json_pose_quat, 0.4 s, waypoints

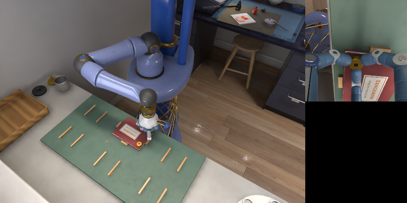R 390 113 33, 0 1 -100, 78 -63 -1, 18, tips 0 -17 132, 15 8 132, -14 9 131. Base. Camera 965 325 949, -63 -21 -75, -33 95 0
{"arm": {"position": [0.390, 0.113, 0.033], "rotation": [0.005, -0.903, -0.430, 0.000], "gripper": 0.018, "thumb": [0.000, -0.017, 0.132], "index": [0.015, 0.008, 0.132], "middle": [-0.014, 0.009, 0.131]}, "base": [0.000, 0.000, 0.000]}

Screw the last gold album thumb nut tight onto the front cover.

{"arm": {"rotation": [0.002, -0.999, 0.036, 0.002], "gripper": 0.003, "thumb": [0.000, -0.011, 0.128], "index": [0.006, 0.003, 0.126], "middle": [-0.005, 0.003, 0.126]}}
